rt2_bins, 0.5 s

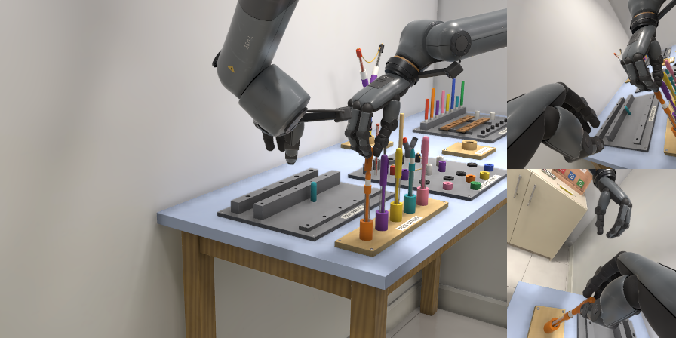R 414 -90 175, 7 6 -100, 53 84 9, 7, tips 17 36 124, 25 60 124, 6 58 124, -13 41 63. L 487 87 207, 17 -48 -86, -50 71 -50, 14, tips 17 -32 124, 25 -62 124, 6 -62 125, -14 -63 121. Camera -12 1062 491, 48 -83 -28, -87 -50 -1

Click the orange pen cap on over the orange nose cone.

0 128 128 111 128 128 128 255 128 128 128 128 128 128 128 128 128 128 128 128 128 128 128 128 128 128 218 128 128 128 128 128 128 128 128 128 128 128 128
